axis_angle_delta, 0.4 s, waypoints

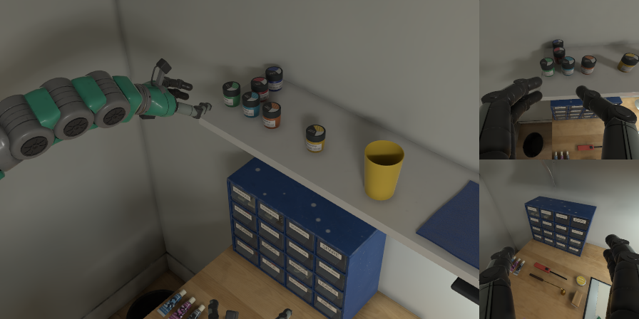R 526 -231 1168, 82 43 -36, 48 -87 6, 126, tips 0 -75 146, 12 74 147, -12 74 147. L 707 102 1416, 87 2 -49, -3 -100 -8, 48, tips 0 33 146, 12 -32 146, -12 -32 146. Camera 69 -754 2204, 49 56 -67, 72 -69 -5

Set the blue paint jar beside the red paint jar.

right position: 0.0 0.0 0.0
left position: -0.4 0.0 0.0; rotation: -0.34 0.92 0.18 0.6; gripper: 4.9; thumb: 0.0 0.0 0.0; index: 0.0 0.0 0.0; middle: 0.0 0.0 0.0
